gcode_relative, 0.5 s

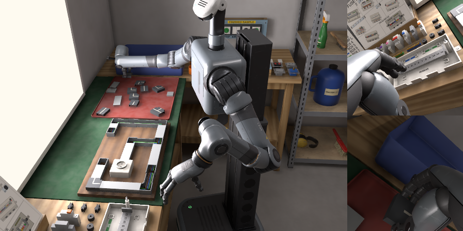R 420 -759 863, 1 -1 -100, -29 -96 1, 41, tips 16 18 123, 26 75 124, 6 76 124, -13 40 60. L 298 503 1024, 0 0 -100, -100 0 0, 96, tips 17 13 122, 29 -106 123, 6 -107 125, -18 -107 121. Base. Camera 438 1307 1839, -13 -83 -54, -98 17 -4

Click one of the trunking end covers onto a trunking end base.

T1 G91 G1 X24.3 Y123.8 Z17.4 A-0.1 B-0.2 C18.3 S26.4
T1 M100 (thumb) 0.2 1.1 -0.5
T1 M100 (ring) -0.1 1.4 -3.1
